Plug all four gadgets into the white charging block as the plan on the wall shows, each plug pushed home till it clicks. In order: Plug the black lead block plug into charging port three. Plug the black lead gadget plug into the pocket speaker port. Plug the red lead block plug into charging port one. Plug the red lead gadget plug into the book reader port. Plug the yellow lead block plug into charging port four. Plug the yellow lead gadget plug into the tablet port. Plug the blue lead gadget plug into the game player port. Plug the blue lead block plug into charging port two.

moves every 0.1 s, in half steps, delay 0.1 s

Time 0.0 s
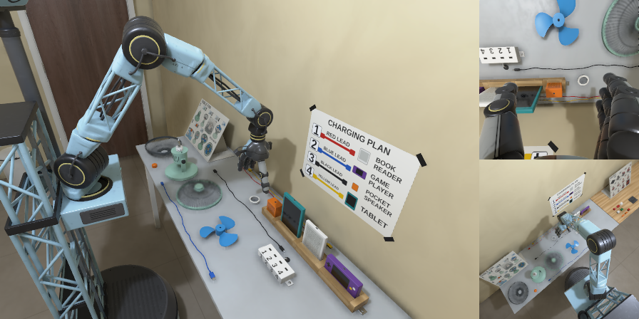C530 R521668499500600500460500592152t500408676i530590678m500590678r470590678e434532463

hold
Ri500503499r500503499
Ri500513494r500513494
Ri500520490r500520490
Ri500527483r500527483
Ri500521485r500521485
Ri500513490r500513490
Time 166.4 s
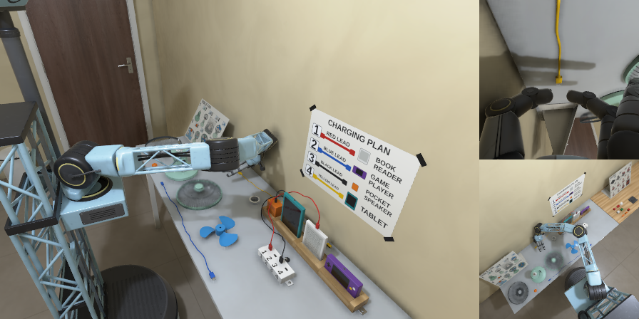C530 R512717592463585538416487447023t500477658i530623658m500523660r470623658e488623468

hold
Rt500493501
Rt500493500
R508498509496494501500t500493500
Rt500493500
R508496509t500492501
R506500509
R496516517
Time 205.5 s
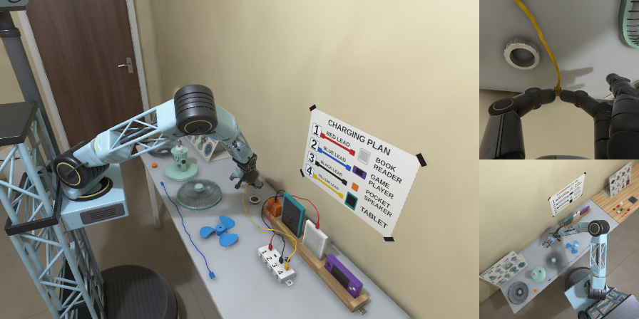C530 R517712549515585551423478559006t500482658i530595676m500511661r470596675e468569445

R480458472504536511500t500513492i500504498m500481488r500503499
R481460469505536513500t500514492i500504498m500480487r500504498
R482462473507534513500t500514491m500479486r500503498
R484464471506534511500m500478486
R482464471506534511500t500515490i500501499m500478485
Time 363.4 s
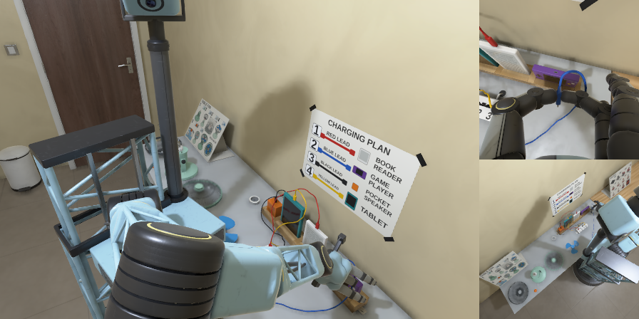C530 R583690399553571546566500425003t500485658i530595677m500511659r470594676e480570304

R499502504499486504500
R503500507499484506500t500508495m500486491
R503498507501482506500t500508496m500486492
R501498504501478506500e545426611
R499498504501476508500t500507496m500488493e540452586
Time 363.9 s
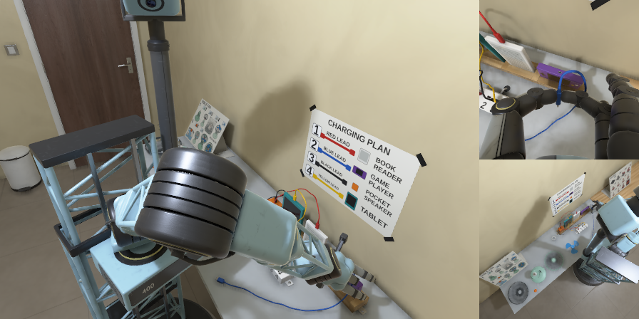C530 R583690401544572553575503434002t500485658i530595677m500511659r470594676e490550328

R501500506503472509500t500509495m500485491e537480557
R501502506507466509500t500508496i500499500m500486492r500499500
R501502508508460510500t500509495m500485491
R500502510511458508500t500510494m500483489
R500502510513460506500t500512493m500480487r500501500
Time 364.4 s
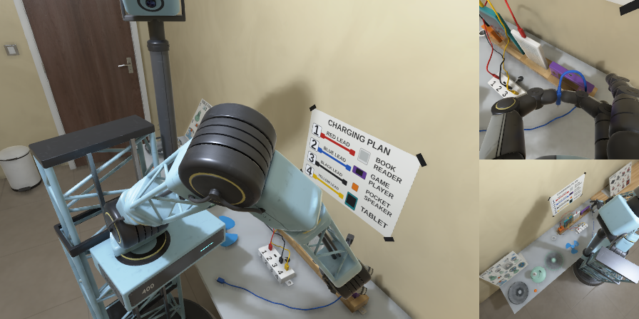C530 R583689403520571567591512461002t500485658i530594677m500511659r470593676e501550338

R501504508515460505500t500514492i500501500m500478486
R502504511520462503500t500515491m500476484
R502504511522462502500t500516490m500475482
R502504511524464502500
R504506513526466501500m500475483
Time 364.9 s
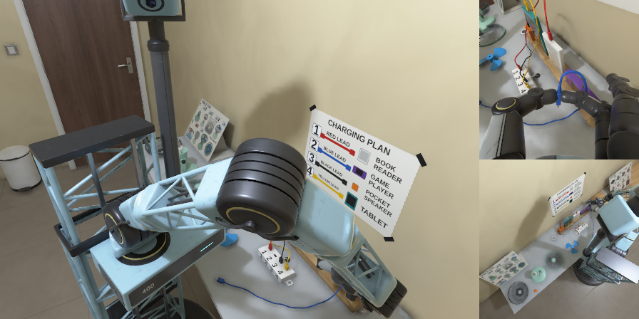C530 R582690406491559580598518498002t500486657i530595677m500511659r470594676e513566334

R506508513529468499500
R508508514531470499500
R511510516533472498500
R517514519535474498500
R523518522537478498500
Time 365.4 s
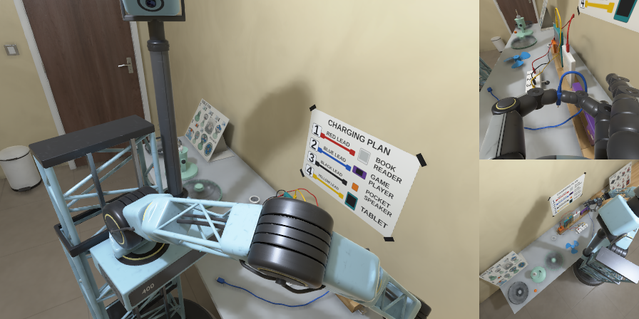C530 R584692410467536587594512531002t500486657i530595677m500511659r470594676e526591329

R530520524535480498500
R534522524529484499500
R534524524523490498500
R533522522518494499500
R527518517516496499500
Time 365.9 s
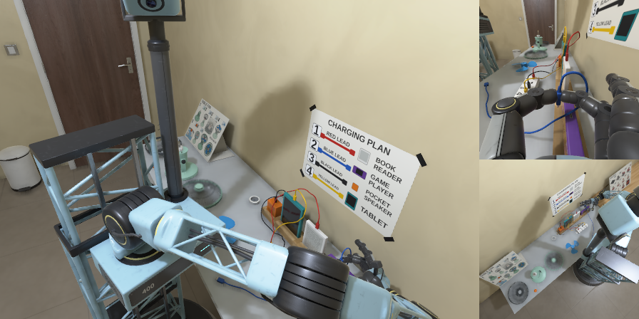C530 R592697416453514587588500547002t500486657i530595677m500511659r470594676e537618334

R518512513510498500500t500515491i500499500m500476485
R509504506t500513492m500479487r500499500
Rt500510494i500497501m500483491r500496502
R500500500t500507496i500497501m500488494
Ri500499500r500499500
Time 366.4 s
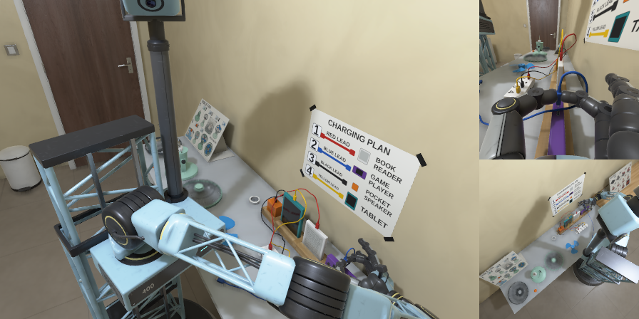C530 R595699418452509587587498549002t500486657i530593677m500511659r470592677e539624336

Ri500501499r500501499
hold
Ri500502499r500502499
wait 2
R503500496
R505502493
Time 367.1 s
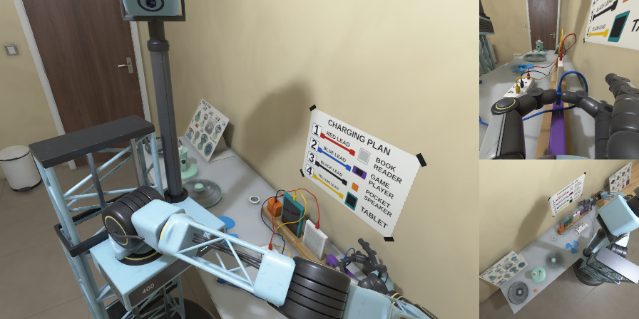C530 R595699417452509587587498548002t500485658i530593676m500511659r470593676e539624335

R506506491
R505506493
R503506496498502498500
R502506498498504498500
R500504498
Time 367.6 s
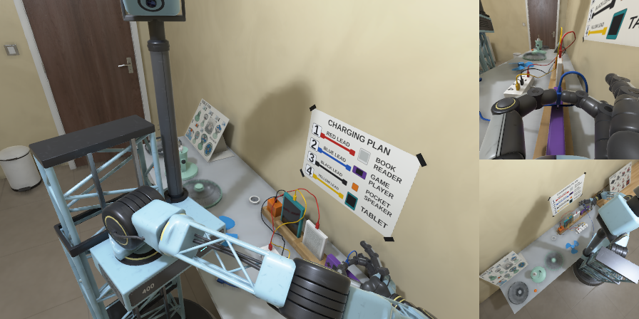C530 R597701416453510588588497547002t500485658i530593676m500511659r470593676e539625335

hold
hold
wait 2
R500502498
R501504496
R501506496
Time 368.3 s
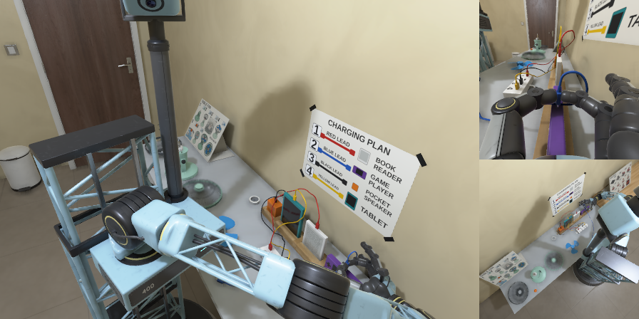C530 R597701416454510588588497547002t500485658i530593676m500511659r470593676e539625335

R500506498
R500506498502500502500
hold
R500502500502500500500
Rt500509495i500501500m500486492r500501500
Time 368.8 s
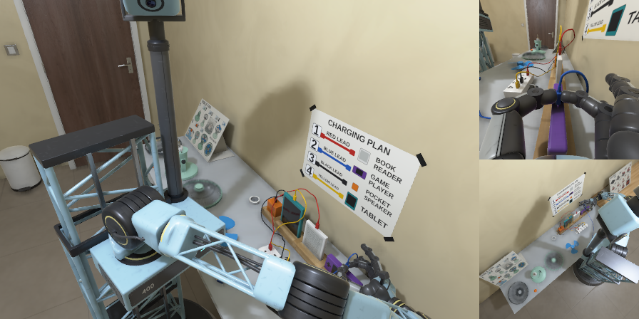C530 R597703415454509588588498547002t500485658i530593676m500511659r470593676e539627335

Rt500508496m500487494
Rt500510495m500485492r500501500
Rt500511493m500482489
Rt500513492m500480487
Rt500515491m500477485
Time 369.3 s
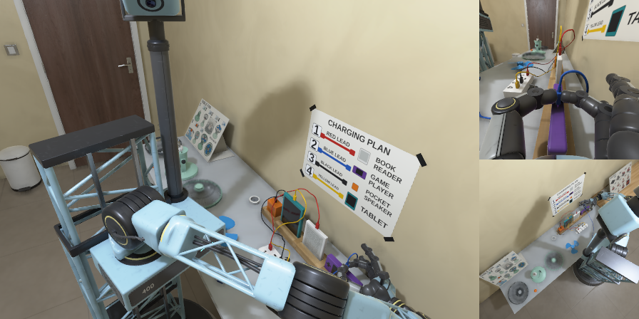C530 R597703415454509588588497547002t500486657i530595676m500511659r470595676e539627335

Rt500516490m500475483
Rt500517490m500474483
R498500502
R497498504
R494498509
R493498515t500514492i500498501m500478487r500498501
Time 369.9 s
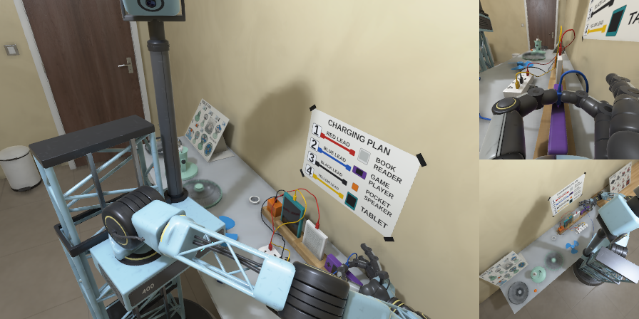C530 R597702416453509588588497547001t500486657i530595676m500511659r470595676e539627335

R491498517t500510494i500495502m500483490r500495502
R491500517t500507496i500496502m500487493
R491500517i500499500r500499500
R491498515i500502499r500502499
hold
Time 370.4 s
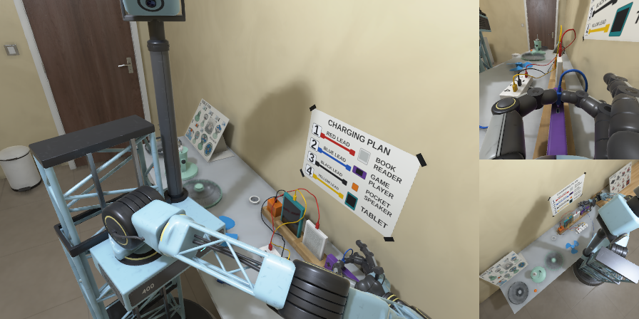C530 R594702420453509588588497547002t500485658i530591678m500511660r470591678e539625335

hold
R503500492
R509500485i500502499r500502499
R509500481
R509500483
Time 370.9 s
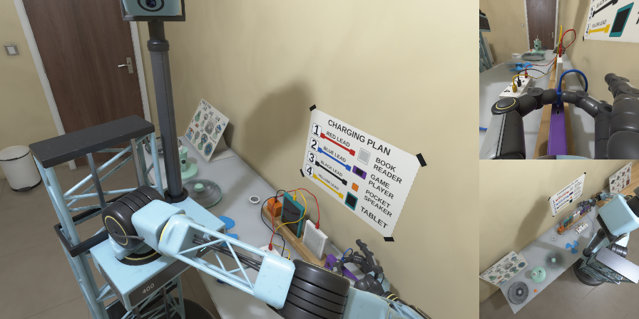C530 R595702419454509588588497547002t500485658i530593677m500511660r470593677e539626335

R506500489
hold
hold
hold
hold
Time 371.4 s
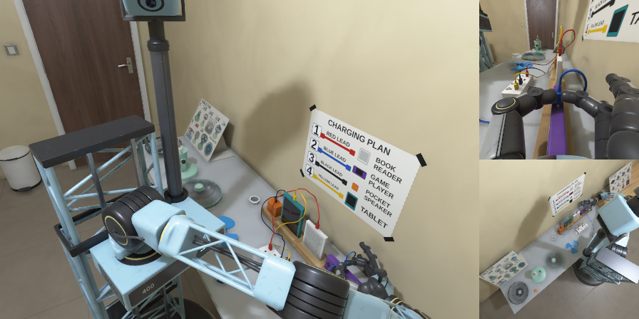C530 R596702417453509588588497547002t500485658i530594676m500511660r470594676e539627335

hold
R498502500
hold
R500504500
R500504500t500510494m500484491
R500506500t500512493m500482489
Rt500513492m500479487
R498506500t500515491m500477485
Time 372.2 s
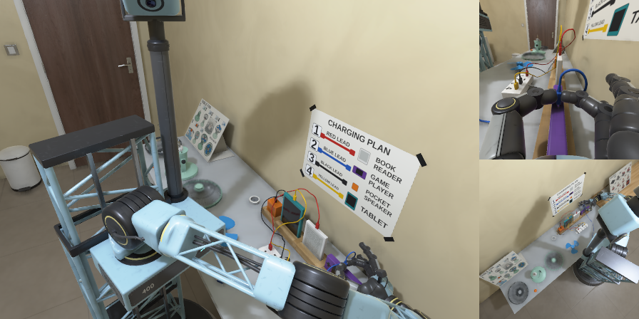C530 R596703417453509588588497547002t500486658i530594676m500511660r470594676e539627335

Rt500516490m500475483
Rt500517489m500474482
hold
hold
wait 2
R500506500
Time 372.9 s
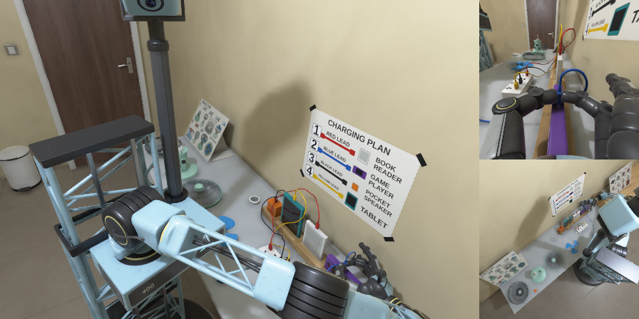C530 R596703417454509588588497547001t500486657i530594676m500511659r470594676e539627335

R500508500
hold
R500508500
R500510500
hold
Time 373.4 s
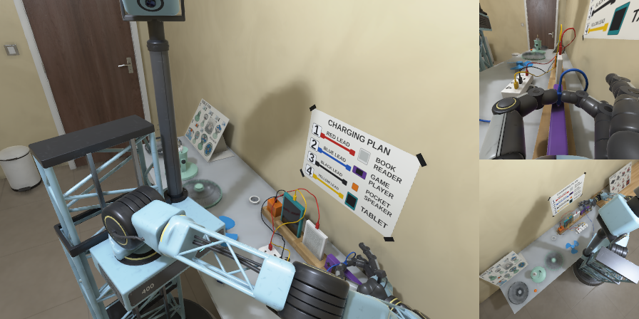C530 R596703417454509588588497547001t500486657i530594676m500511659r470594676e539627335

R500510500
hold
hold
hold
R500510498
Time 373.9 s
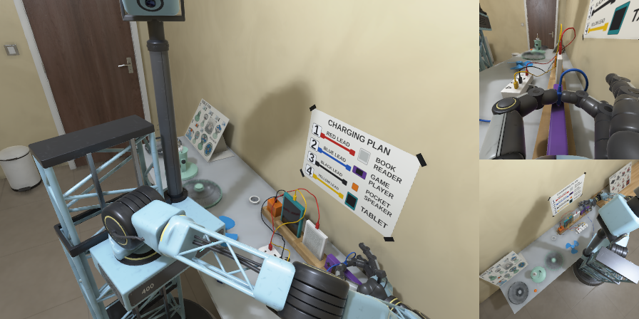C530 R596704417454509588588497547001t500486657i530594676m500511659r470594676e539627335

hold
hold
R500512500
hold
R500514500
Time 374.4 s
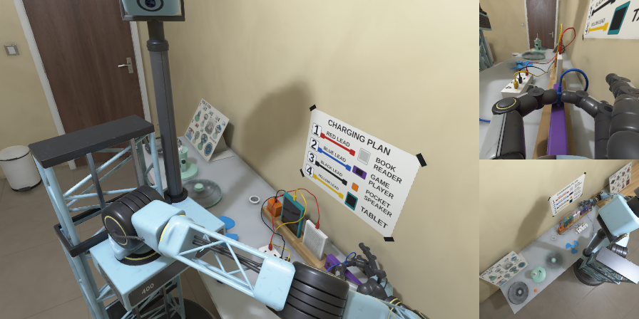C530 R596704417454509588588497547001t500486657i530594676m500511659r470594676e539627335

hold
R500514498
R498510500
hold
hold
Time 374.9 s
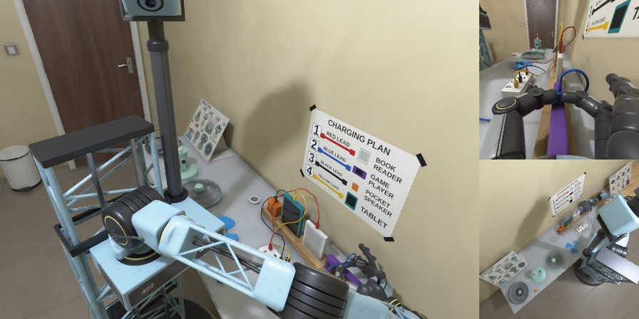C530 R596704417454509588588497547001t500487657i530594676m500511659r470594676e539628335

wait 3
R500512500
hold
hold
R498514500
hold
hold
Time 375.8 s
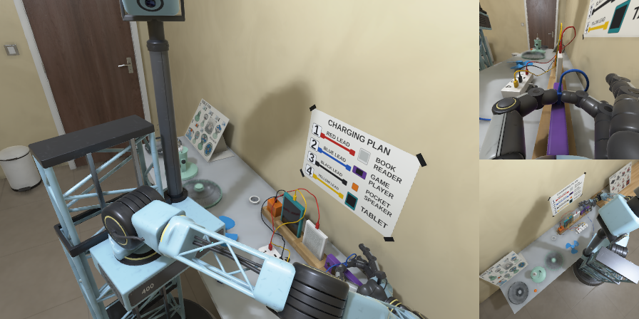C530 R596705417454509588588497547001t500487657i530594676m500511659r470594676e539628335

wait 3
R498508502
R498506502
R498504502
R500502502
hold
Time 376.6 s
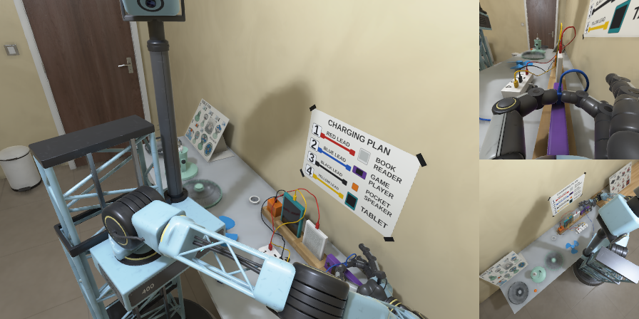C530 R596704417454509588588497547001t500487657i530594676m500511659r470594676e539628335

R498502500
R498502500
hold
Rt500516490i500501500m500474483r500501500
Rt500510493i500508496m500482488r500508496
Rt500499499i500520489m500497497r500520489
Rt500491501i500522487m500509501r500522487
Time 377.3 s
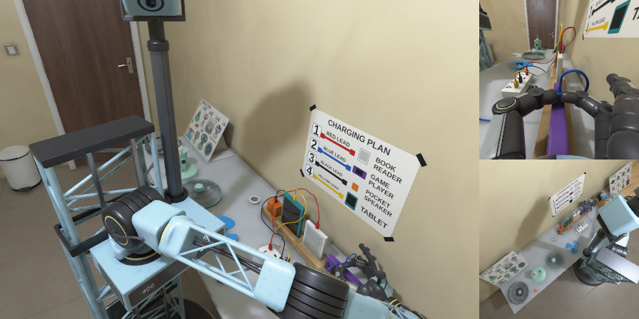C530 R596704417454509588588497547002t500486657i530599674m500511659r470599674e539628335

Rt500490501i500520487m500511501r500520486
Rt500490501i500513490m500511501r500513490
Rt500496500m500505500r500507494
Rm500501500
Ri500501499m500499500
